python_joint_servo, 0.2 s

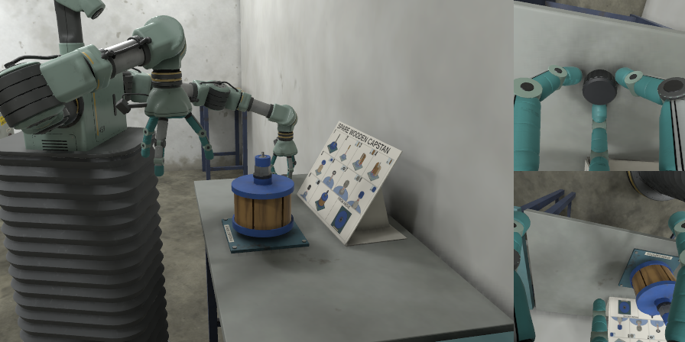R joints 115 63 -90 119 -117 131 100, 384 -318 327, 0 0 -100, 0 100 0, 142, tips 0 -82 147, 71 41 147, -71 41 147. L joints 79 45 -105 36 128 -83 -109, 569 529 17, -1 0 -100, 55 84 0, 41, tips 0 28 147, 25 -15 147, -25 -15 147. Torso joints 383. Base. Camera 678 -1242 599, -12 95 -30, 99 12 0
right.servo_j([2.008, 1.107, -1.571, 2.070, -2.034, 2.283, 1.752])
right.gripper.move(0.142)
right.move_thumb(0.000, -0.082, 0.147)
right.move_index(0.071, 0.041, 0.147)
right.move_middle(-0.071, 0.041, 0.147)
left.servo_j([1.371, 0.785, -1.833, 0.634, 2.235, -1.449, -1.910])
left.gripper.move(0.041)
left.move_thumb(0.000, 0.028, 0.147)
left.move_index(0.025, -0.015, 0.147)
left.move_middle(-0.025, -0.015, 0.147)
torso.move(0.383)
base.move(0.000, 0.000, 0.000)

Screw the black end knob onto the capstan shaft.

left.gripper.move(0.031)
left.move_thumb(0.000, 0.023, 0.147)
left.move_index(0.020, -0.012, 0.147)
left.move_middle(-0.020, -0.012, 0.147)
